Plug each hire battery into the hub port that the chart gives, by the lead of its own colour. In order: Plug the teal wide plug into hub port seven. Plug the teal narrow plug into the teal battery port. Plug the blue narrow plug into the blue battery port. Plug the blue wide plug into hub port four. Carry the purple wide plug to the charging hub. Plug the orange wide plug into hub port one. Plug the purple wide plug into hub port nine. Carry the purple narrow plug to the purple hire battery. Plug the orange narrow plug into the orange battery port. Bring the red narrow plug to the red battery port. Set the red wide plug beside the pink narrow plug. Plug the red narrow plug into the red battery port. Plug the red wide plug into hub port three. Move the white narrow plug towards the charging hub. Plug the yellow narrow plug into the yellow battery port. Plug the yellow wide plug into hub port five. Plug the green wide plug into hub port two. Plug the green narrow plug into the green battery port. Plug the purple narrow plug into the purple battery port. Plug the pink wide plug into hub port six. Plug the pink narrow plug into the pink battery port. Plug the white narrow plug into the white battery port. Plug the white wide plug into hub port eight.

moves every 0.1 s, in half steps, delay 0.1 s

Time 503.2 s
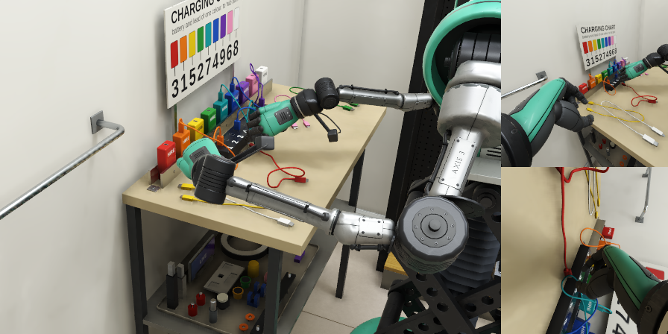C530 R512679593448561559430510429012t515528624i515566625m506544574r490540566l479539560e634649598 L490648495519579559553542427014t515474625i515433626m507456574r490460566l479461560e570627419

R501522502512504488500
R501520502
R501514502
R502512499
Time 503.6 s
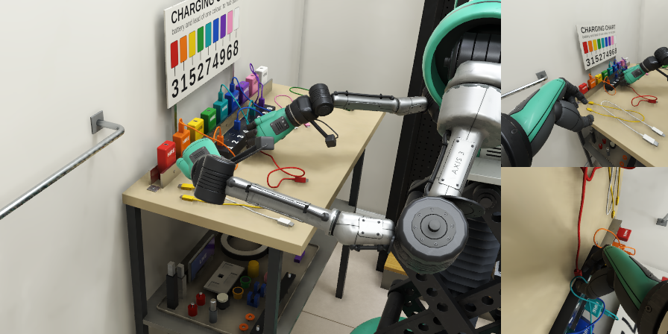C530 R512684594455560567430523433012t515528624i515566625m506544574r490540566l479539560e630650595 L490648495519579559553542427014t515474625i515433626m507456574r490460566l479461560e570627419

R500508500
R500504500
hold
hold
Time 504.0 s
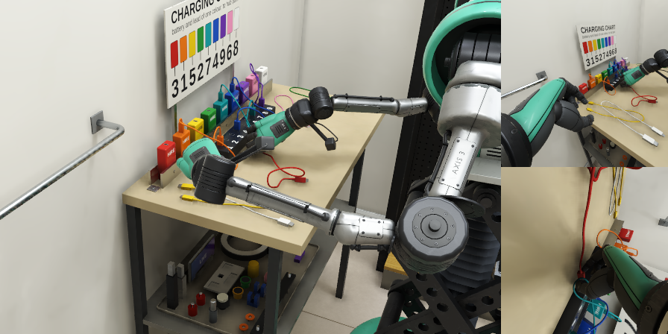C530 R512686594455560567430523433012t515528624i515565625m506544574r490540566l479539560e631650595 L490648494519579559553542427014t515474625i515433626m507456574r490460566l479461560e570627419

Rt500504500i500496500
hold
Rt500504500
Rt500504500i500496500
Ri500496500
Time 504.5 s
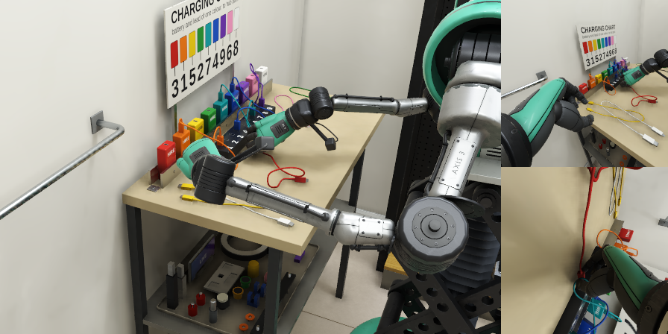C530 R512686594455560567430523433006t515532624i515562625m506544574r490540566l479539560e631650595 L490648494519579559553542427014t515474625i515433626m507456574r490460566l479461560e570627419

Rt500504500i501496500
Rt500504500i501495500
Rt500504500i500499500
Rt500505500
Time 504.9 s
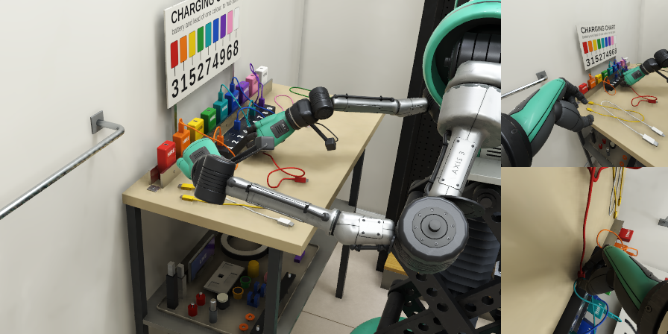C530 R512686594455560567430523433002t515535625i516559626m506544574r490540566l479539560e631650595 L490648494519579559553542427014t515474625i515433626m507456574r490460566l479461560e570627419

Rt500506499i500500499
Rt500507499
Rt500507500
Rt501505500i500499500
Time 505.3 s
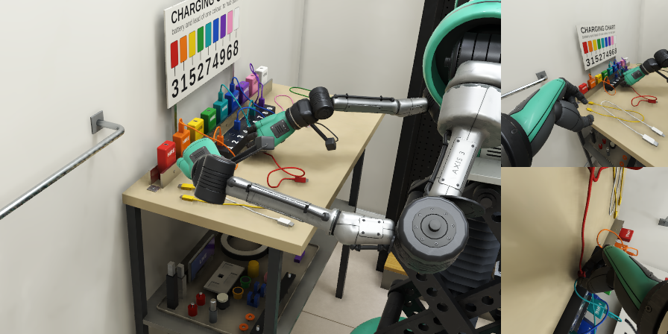C530 R512686594455560567430523433000t514537625i515561625m506544574r490540566l479539560e631650595 L490648495519579559553542427014t515474625i515433626m507456574r490460566l479461560e570627419

Rt501507498i501494499
Rt502513495i502487497m500500497r500500497l500500498
Rt503520492i503481494
R500496500t503520492i503481493m500500497r500500497l501500497
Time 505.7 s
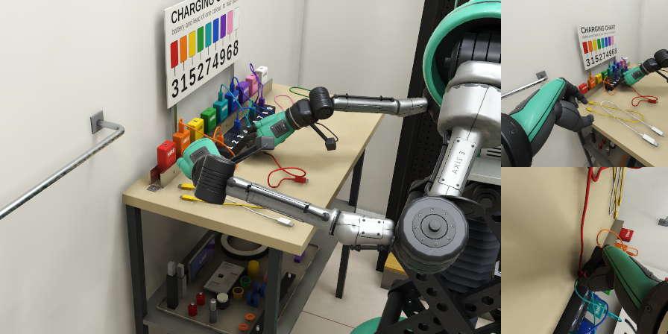C530 R512686594455560567430523433000t514539625i516560626m506544572r490540564l479539559e631650595 L490648494519579559553542427014t515474625i515433626m507456574r490460566l479461560e570627419

R500488500t503520492i503481493m500500497r500500497
R500482500t504517494i503484494m500500497r500500497l501501498
R498480501t504512496i502489496m500500497r500500497l500500498
R500476500t504510497i501491497m500500497r500500497l500500498
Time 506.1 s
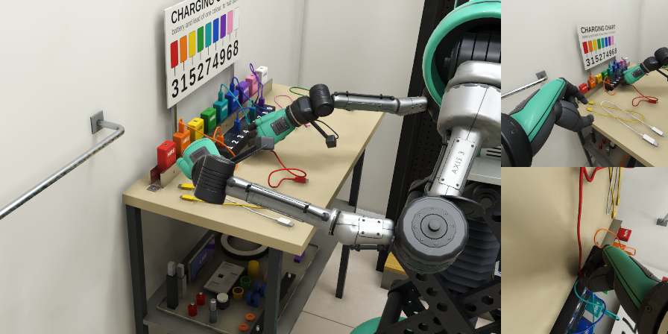C530 R512684594455560566430523433000t511539625i516559626m507544569r490540561l479540556e631650595 L490648495519579559553542427014t515474625i515433626m507456574r490460566l479461560e570627419

R500470500m500500497l500500498
R500474500m500500497r500501498l500501498
Rm500500497l500501498
R500496500m500501498
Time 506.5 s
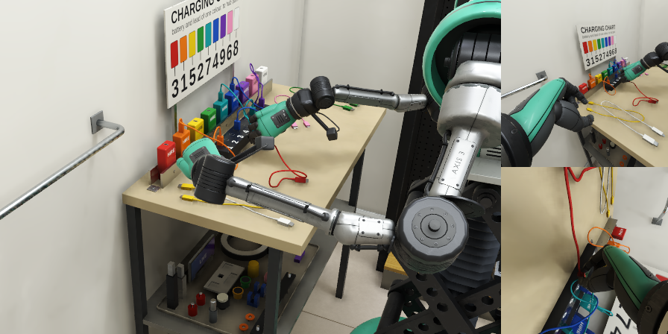C530 R512679594455560567430523433000t512538625i516559626m507544565r490540558l479540553e630649596 L490648495519579559553542427014t515474625i515433626m507456574r490460566l479461560e570627419

Rr499501499l500501499
hold
Rr500501499
Rr500501499
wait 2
R500486500499506498500
R498470501497512497500
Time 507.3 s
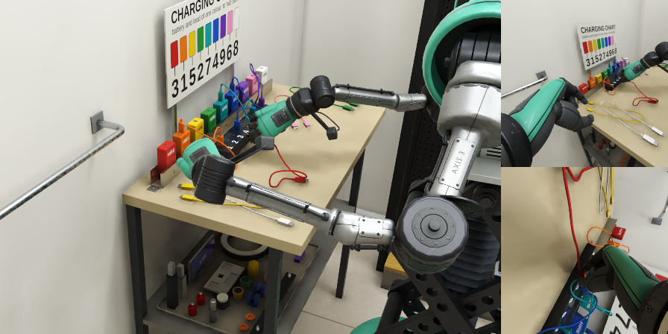C530 R512678594455560567430523433000t512538625i516559626m507545564r490542557l478542552e630649596 L490648495519579559553542427014t515474625i515433626m507456574r490460566l479461560e570627419

R496454500491520495500
R496450500487528495500
R494460501484532494500t504513496e459496485
R492476501482534495500t503512496e459488505
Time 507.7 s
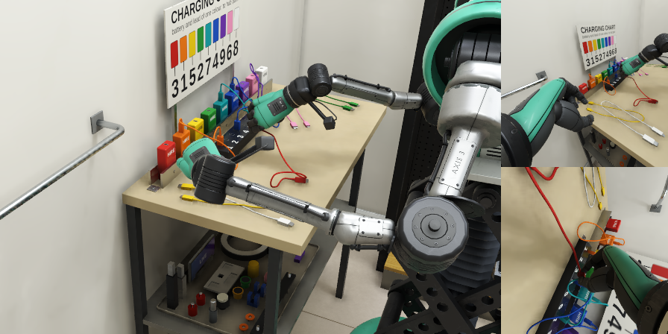C530 R512672594464564568423522440000t512538625i516559626m507545564r490542557l478542552e625650593 L490648495519579559553542427014t515474625i515433626m507456574r490460566l479461560e570627419

R488488503483536496500e459482516
R489492505483536496500e460478518
R491494504483534496500t503512497e462476519
R491492504482534499500e465480509
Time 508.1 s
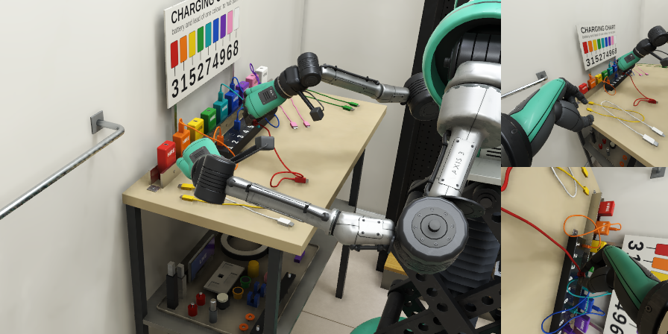C530 R511668594486574565410518461000t512538625i516559626m507545564r490542556l478542552e616646595 L490648495519579559553542427014t515474625i515433626m507456574r490460566l479461560e570627419

R489494505482536499500e464480507
R491496504481536497500e464476512
R489494505481534497500e463472516
R490494507481534497500e464470518
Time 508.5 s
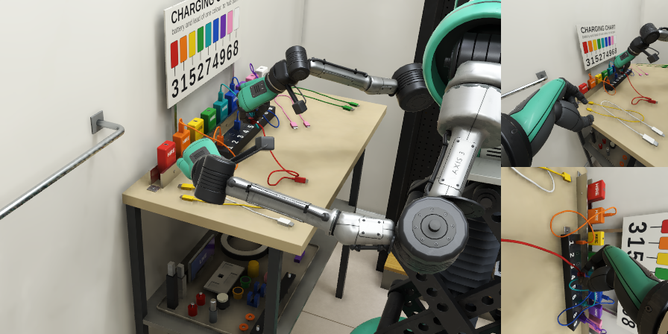C530 R509667595503583556403515484000t512538625i516559626m507545564r490542556l478542552e608641597 L490648494519579559553542427014t515474625i515433626m507456574r490460566l479461560e570627419

R492494506483534496500e466470517
R492494506483534496500e469474509
R492492506482536499500e470474507
R492494506482536499500e475480502
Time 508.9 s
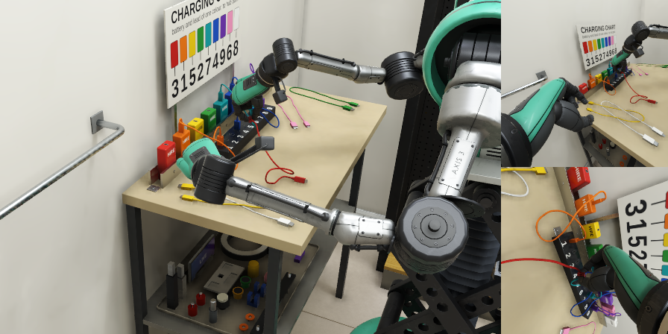C530 R508666596518589543402517506000t512538625i516559626m507545564r490542556l478542552e601635600 L490648495519579559553542427014t515474625i515433626m507456574r490460566l479461560e570627419

R492494508484534503500e482488493
R492494506484534507500e489496490
R493494505484534509500e492492501
R496494506487534510500e496494506
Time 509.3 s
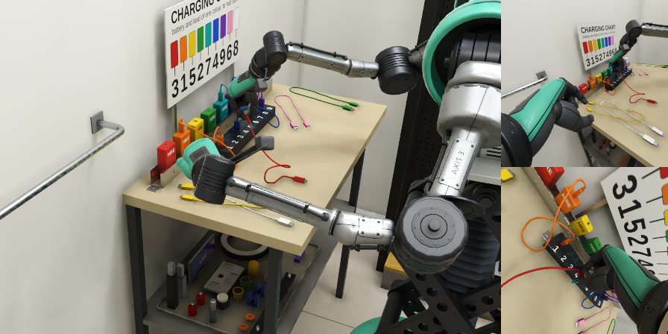C530 R506665596525594525406517529000t512538625i516559626m507545564r490542556l478542552e597632599 L490648495519579559553542427014t515474625i515433626m507456574r490460566l479461560e570627419

R496494506488534512500
R494494507487536515500e500498504
R496496506486536513500e500494511
R496494506488534512500
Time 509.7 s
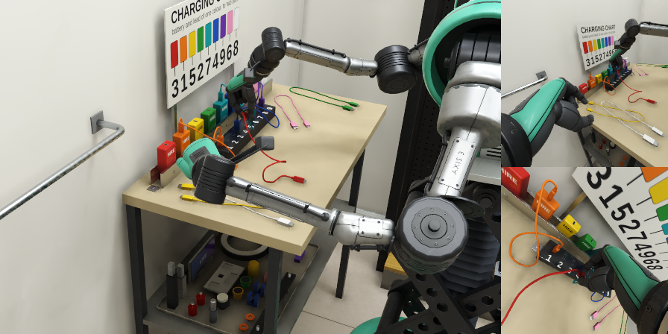C530 R505664597522597512413513548000t511538625i516559626m507545564r490542556l478542552e597632600 L490648495519579559553542427014t515474625i515433626m507456574r490460566l479461560e570627419

R495494504488534512500e500494509
R496496506486534513500
R497496508486534513500e503496507
R497496503486534513500e502494510
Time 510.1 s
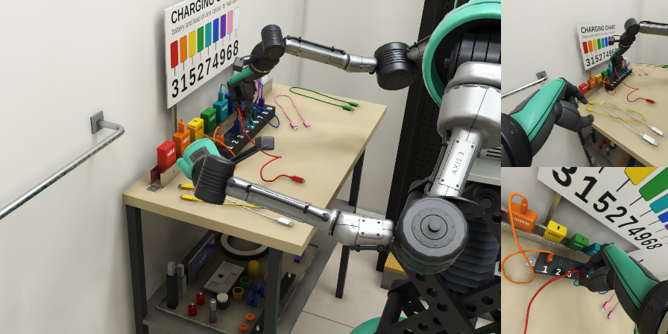C530 R504663598512599496430511570000t511538625i516558626m507545564r490542556l478542552e597631602 L490648495519579559553542427014t515474625i515433626m507456574r490460566l479461560e570628419

R496494506489536514500
R495496504488536512500
R497496503488534512500
R497496503489534514500e503502503
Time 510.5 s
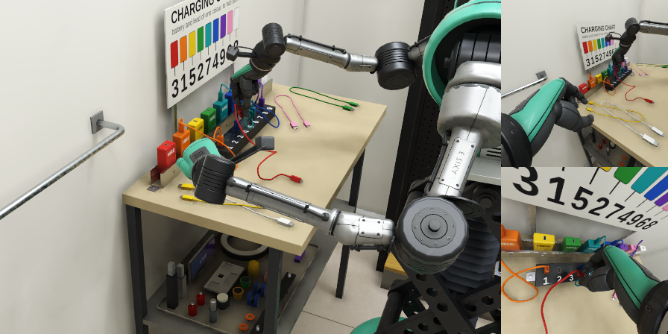C530 R502663598500599485449513585000t511538625i516559626m507545564r490542556l478542552e597631602 L490648495519579559553542427014t515474625i515433626m507456574r490460566l479461560e570627419

R497496503494534516500e505496511
R497496503497534519500
R498496501499534518500
R499498498501536517500
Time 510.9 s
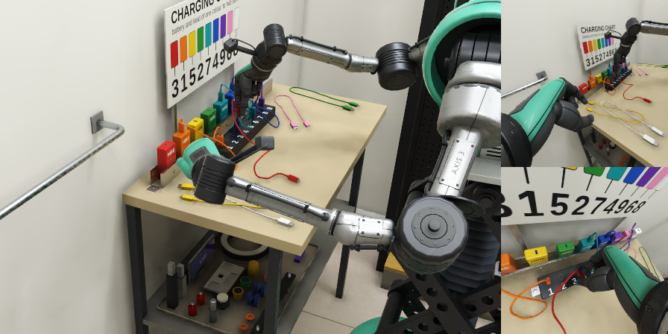C530 R501662599484597481470513594000t511538625i516559626m507545564r490542556l478542552e598631602 L490648495519579559553542427014t515474625i515433626m507456574r490460566l479461560e570627419

R497496499502536519500
R496496500502534519500
R497496499502534519500
R497498499502536519500e495504483
